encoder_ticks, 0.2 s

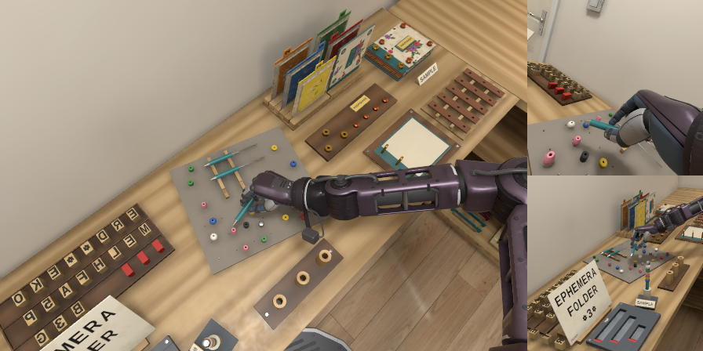R joints 84 47 -109 112 16 -16 87, 501 -7 88, 11 49 -86, 75 53 40, 1, tips 13 29 104, 14 48 106, 5 37 57, -8 35 51, -18 34 46. Torso joints 618. Camera 269 70 737, 39 -18 -90, -37 -93 3
2999,2578,813,3320,2230,1867,3037,1,13,29,104,14,48,106,5,37,57,-8,35,51,-18,34,46,618

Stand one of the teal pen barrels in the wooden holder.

2978,2617,825,3360,2118,1947,2940,0,14,36,102,14,42,104,5,37,57,-8,35,51,-18,34,45,618
